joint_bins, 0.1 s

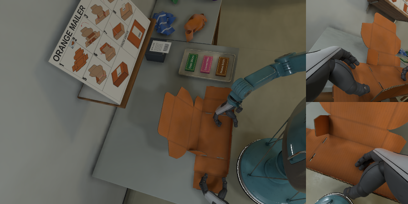R joints 25 25 -41 115 35 -84 65, 381 -52 817, -38 46 -80, 90 -1 -43, 65, tips 15 6 124, 21 87 125, 4 86 125. L joints -13 25 7 105 92 -46 -2, 395 212 824, 9 -90 -43, -100 -9 0, 60, tips 15 -9 125, 21 -84 126, 4 -84 126. Torso joints 303. Base. Camera 437 335 1906, 28 -35 -89, -94 -28 -18

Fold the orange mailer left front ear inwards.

128 128 128 128 128 128 128 207 128 128 128 128 128 128 128 128 128 113 125 133 137 132 128 120 159 128 128 128 128 128 128 128 128 128 128 128 128 128
